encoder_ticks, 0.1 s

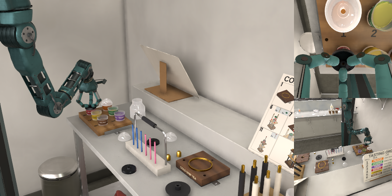R joints -53 12 110 18 -85 155, 298 344 69, 1 1 -100, -14 -99 -1, 20, tips 0 -18 136, 16 9 136, -16 9 136. Torso joints 687. Base. Camera 368 -1299 736, 13 92 -36, 99 -15 -3
1448,2179,3295,2258,1082,3810,20,0,-18,136,16,9,136,-16,9,136,687,0,0,2048

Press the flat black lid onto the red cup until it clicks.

1448,2175,3268,2258,1104,3802,20,0,-18,136,16,9,136,-16,9,137,686,0,0,2048
